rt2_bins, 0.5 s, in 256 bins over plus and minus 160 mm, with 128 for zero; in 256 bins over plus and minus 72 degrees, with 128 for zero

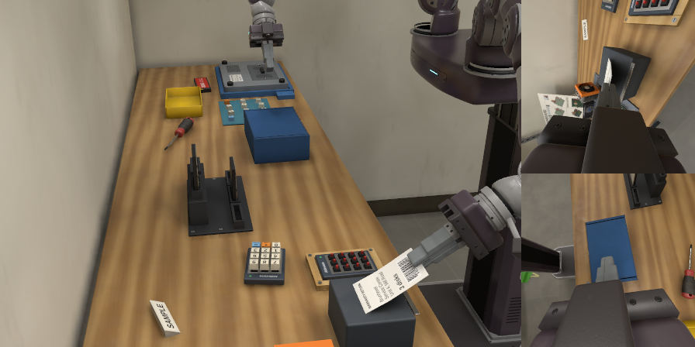R 525 -208 1033, -2 67 -74, 100 5 1, 0. L 388 679 958, 81 1 -59, -59 -2 -81, 0. Base. Camera 701 1438 1496, -8 -90 -44, -100 10 -2

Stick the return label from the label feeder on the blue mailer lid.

0 128 128 128 128 128 128 255 100 126 169 128 128 128 254 128 128 128
